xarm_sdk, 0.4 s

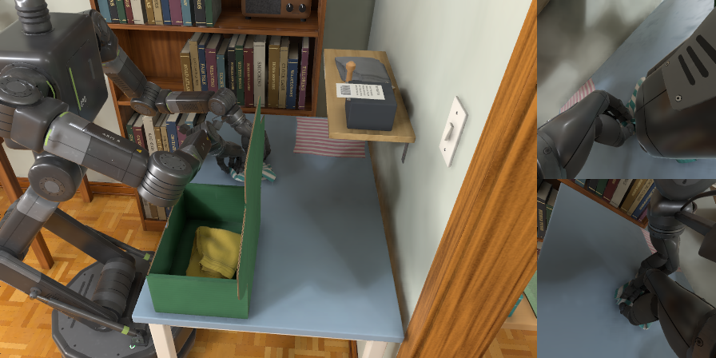R 408 130 775, 3 3 -100, 63 78 4, 1, tips 16 41 122, 21 57 125, 4 58 125, -12 55 122, -28 58 109. L 493 191 776, 6 -2 -100, -96 27 -6, 4, tips 16 -41 122, 21 -59 124, 4 -61 125, -12 -59 122, -27 -60 109. Base. Camera 526 -984 1623, 1 78 -62, 100 0 1
right.set_servo_cartesian([408.0, 130.0, 775.0, 177.6, -0.1, 141.2])
right.set_gripper_position(12)
right.move_thumb(16.0, 41.2, 122.2)
right.move_index(20.8, 56.7, 124.6)
right.move_middle(4.2, 58.5, 124.5)
right.move_ring(-12.1, 55.5, 121.8)
right.move_little(-27.8, 57.6, 109.1)
left.set_servo_cartesian([493.2, 190.7, 776.1, -176.6, -0.1, -106.0])
left.set_gripper_position(38)
left.move_thumb(15.8, -40.7, 121.9)
left.move_index(20.8, -59.1, 124.1)
left.move_middle(3.9, -60.9, 124.5)
left.move_ring(-12.4, -58.9, 121.9)
left.move_little(-27.3, -60.5, 109.2)
base.move(0.0, 0.0, 0.0)

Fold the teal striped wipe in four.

right.set_servo_cartesian([409.7, 131.1, 774.1, 177.6, -0.1, 141.2])
right.set_gripper_position(0)
right.move_thumb(16.1, 46.3, 120.1)
right.move_index(20.8, 52.7, 122.6)
right.move_middle(4.2, 55.5, 123.5)
right.move_ring(-12.1, 53.5, 121.8)
right.move_little(-27.7, 56.2, 109.1)
left.set_servo_cartesian([495.2, 190.7, 773.2, -176.9, -0.1, -105.9])
left.set_gripper_position(0)
left.move_thumb(16.7, -45.7, 120.0)
left.move_index(20.8, -55.1, 123.1)
left.move_middle(3.9, -57.9, 123.5)
left.move_ring(-12.4, -57.1, 121.9)
left.move_little(-27.2, -58.8, 109.2)
